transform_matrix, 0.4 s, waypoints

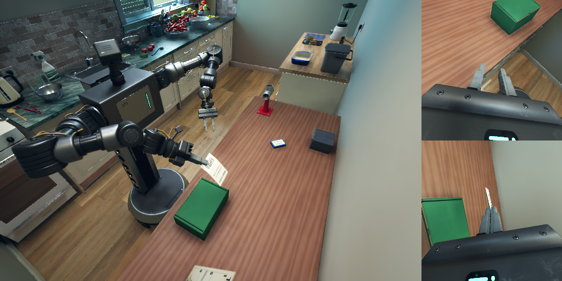R 657 -146 314, 73 42 -54, 57 6 82, 0. L 466 189 149, 48 -57 -67, -77 -64 0, 31. Base. Camera 950 -525 883, -40 60 -69, 85 53 -4
right matrix: -0.379 0.568 0.731 0.657 0.904 0.060 0.423 -0.146 0.196 0.821 -0.536 0.314; gripper: 0.000
left matrix: 0.429 -0.768 0.476 0.466 -0.514 -0.640 -0.571 0.189 0.743 0.000 -0.670 0.149; gripper: 0.031
base: 0.000 0.000 0.000

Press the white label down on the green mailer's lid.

right matrix: -0.378 0.569 0.731 0.658 0.905 0.060 0.422 -0.145 0.196 0.820 -0.537 0.313; gripper: 0.002
left matrix: 0.429 -0.768 0.475 0.467 -0.514 -0.640 -0.571 0.190 0.743 0.001 -0.669 0.149
base: -0.009 0.000 -0.061
